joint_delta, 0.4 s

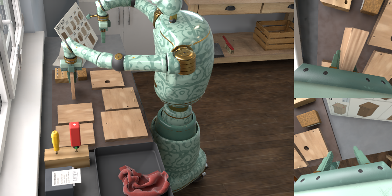R joints 102 73 -83 119 136 -119 87, 425 -341 195, 1 2 -100, 0 -100 -2, 64. L joints 92 -11 -70 32 106 -115 -11, 621 -11 118, 0 0 -100, -100 -1 0, 18. Torso joints 275. Base. Camera 586 1637 1215, -18 -78 -59, -98 19 6

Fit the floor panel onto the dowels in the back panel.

R499501500501498501500500 L516502494504527482513482 T501 B500500500
